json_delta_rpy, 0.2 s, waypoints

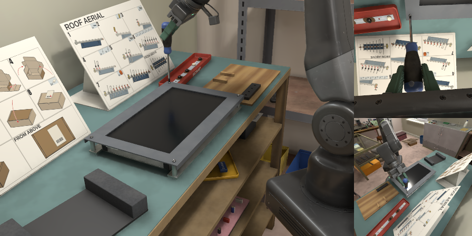R 632 203 210, 47 43 -77, -68 73 -1, 32. Base. Camera -507 599 549, 83 -30 -47, -36 -93 -4

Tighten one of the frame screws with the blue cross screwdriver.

{"arm": {"position": {"x": 0.0, "y": 0.4, "z": -2.5}, "rotation": {"roll": 0.3, "pitch": 0.4, "yaw": -9.5}, "grip": 0.01}, "base": {"forward": -0.1, "left": 0.0, "turn_left": 0.0}}
